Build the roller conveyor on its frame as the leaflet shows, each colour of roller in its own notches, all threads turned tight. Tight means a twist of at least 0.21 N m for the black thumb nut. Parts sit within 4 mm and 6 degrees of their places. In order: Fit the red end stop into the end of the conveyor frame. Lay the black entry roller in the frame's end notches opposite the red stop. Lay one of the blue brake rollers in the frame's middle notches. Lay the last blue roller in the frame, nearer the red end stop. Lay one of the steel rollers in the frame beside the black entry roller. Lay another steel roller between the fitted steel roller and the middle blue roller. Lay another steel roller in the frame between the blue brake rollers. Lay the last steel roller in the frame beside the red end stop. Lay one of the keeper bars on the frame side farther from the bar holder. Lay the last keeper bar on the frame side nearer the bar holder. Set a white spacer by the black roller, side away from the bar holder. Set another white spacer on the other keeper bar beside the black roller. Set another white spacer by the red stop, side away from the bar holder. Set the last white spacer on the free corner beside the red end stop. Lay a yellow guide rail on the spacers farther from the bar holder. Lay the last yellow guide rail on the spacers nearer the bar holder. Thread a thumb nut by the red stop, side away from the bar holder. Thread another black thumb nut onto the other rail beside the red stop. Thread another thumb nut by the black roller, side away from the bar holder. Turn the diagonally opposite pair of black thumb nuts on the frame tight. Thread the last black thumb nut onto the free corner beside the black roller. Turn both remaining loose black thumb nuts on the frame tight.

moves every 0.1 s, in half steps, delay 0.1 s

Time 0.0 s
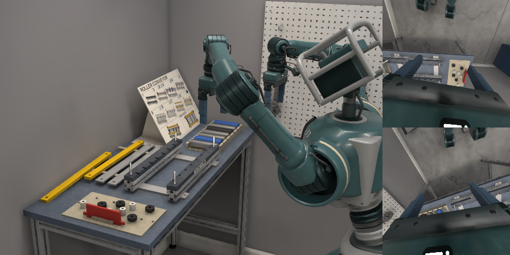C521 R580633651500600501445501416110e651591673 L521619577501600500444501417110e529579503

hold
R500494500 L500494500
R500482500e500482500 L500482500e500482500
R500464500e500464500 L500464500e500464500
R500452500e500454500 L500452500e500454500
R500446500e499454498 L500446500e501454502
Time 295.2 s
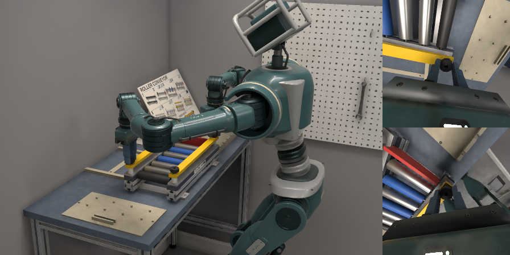C521 R528676685500600500596500529029e556631754 L451675619502600500441501419029e480623550

R500500500500564500500 L500500500502564499500
R500500500500526500500 L500500500502526499500
hold
hold
R500500500500472500512 L500500500502472499512
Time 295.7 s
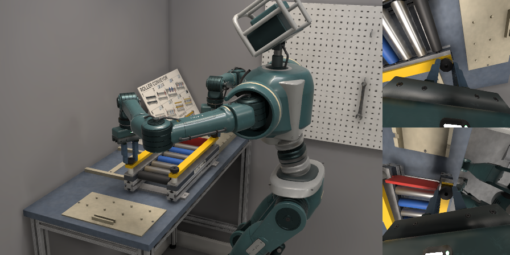C521 R528676685500600500600500500029e556632754 L451675619501600500420501440029e480623550

R500500500500444500500 L500500500502444499500
R500500500500416500500e500484504 L500500500502416499500
R500500500500398500500 L500500500500398500500
R500500500500388500500 L498500501498388501500e501496497
R500500500500386500500 L498500501499386503500
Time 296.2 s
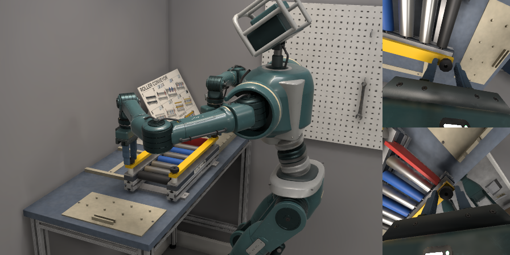C521 R528676685500600500572500569041e556629754 L451675619502600500485501401041e480624550

R500500500500386500500 L500500500499386503500
R500500500500386500500 L502500499500386500500
R500500500500386500500 L500500500500386500500
R500498500500388500500 L500500500498388501500
R500500500500386500500 L500500500499388503500
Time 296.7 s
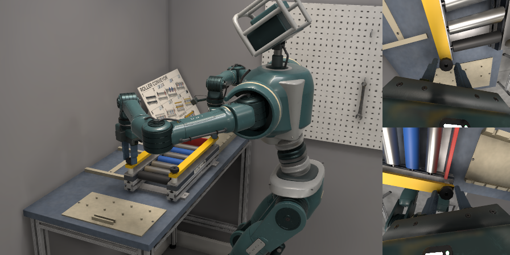C521 R528676685500600500487500599041e556628754 L451675619501600500571500430041e480624550

R500500500500386500500e501488502 L500500500499386503500e497496499
R500500500499386498500 L500500500501386502500
R500500500499386498500 L500500500500386500500
R500500500500386500500 L500500500498386501500
R500500500500388500500 L500500500498386501500
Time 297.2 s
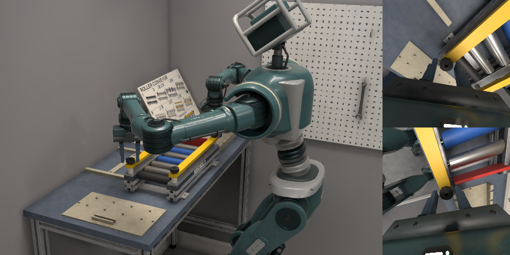C521 R528676685500600500404500528041e556626754 L451675619501600499593500536041e480625550

R500500500500388500500e498488501 L500500500499386503500
R500500500500386500500 L500500500499386503500
R500500500500386500500 L500500500498388501500
R500500500500386500500 L500500500500386500500e500496500
R500500500500386500500 L500500500501386502500
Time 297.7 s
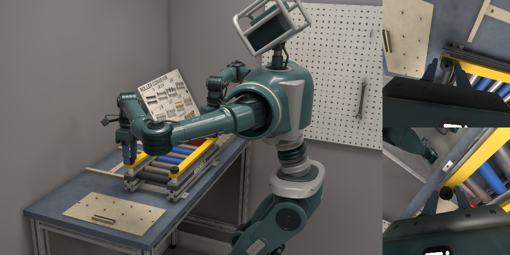C521 R528676685500600501420500440041e556624755 L451675619502600498527501596041e479626551

R500500500500386500500 L500500500499386503500
R500500500499386498500 L501500502498386501500
R500500500499386498500 L501500502498386501500
R500500500500386500500e502492504 L500500500500386500500
R500500500500386500500 L500500500500388500500
